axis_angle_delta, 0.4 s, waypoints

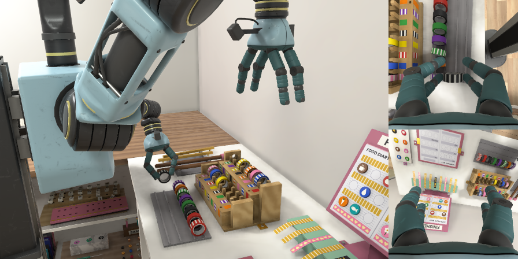R 392 -266 416, 0 0 -100, 0 100 0, 112, tips 19 -66 131, 19 66 131, -19 66 131, -19 -66 131. L 317 132 95, 0 -51 -86, -97 20 -11, 29, tips 19 24 130, 19 -22 130, -19 -27 131, -19 27 131. Base. Camera -15 -735 532, 44 85 -30, 88 -47 -3

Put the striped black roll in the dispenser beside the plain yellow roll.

right position: 0.1 -0.1 0.0
left position: 12.2 -12.9 4.0; rotation: -0.20 -0.98 -0.01 15.6; thumb: 0.0 0.0 0.0; index: 0.0 0.1 0.0; middle: 0.0 0.5 -0.1; ring: 0.0 -0.4 -0.1
